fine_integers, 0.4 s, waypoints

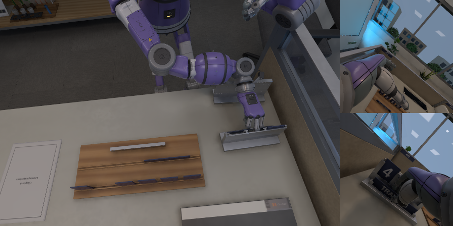R 597 190 44, 44 -8 -89, 90 1 44, 14, tips 14 32 124, 24 62 125, 6 60 125, -10 41 62. L 472 45 506, 41 -85 -34, -89 -45 7, 96, tips 15 12 123, 21 -106 124, 4 -106 125, -13 -107 122. Base. Camera 831 -124 729, -47 4 -88, 20 98 -7
59721,18990,4375,19430,19272,3794,1412,1445,3188,12443,2414,6208,12520,630,5992,12538,-1001,4059,6230,47245,4493,50552,18560,-10810,12463,9600,1504,1196,12310,2111,-10565,12424,396,-10618,12530,-1256,-10690,12154,0,0,0

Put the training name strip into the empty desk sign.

59483,18984,5689,19429,19267,3793,1592,1445,3123,12422,2415,6179,12574,641,6242,12571,-1001,4059,6530,47260,4494,50548,18560,-10809,12462,9600,1502,1196,12309,2112,-10564,12425,396,-10617,12531,-1257,-10692,12153,6,13,-1
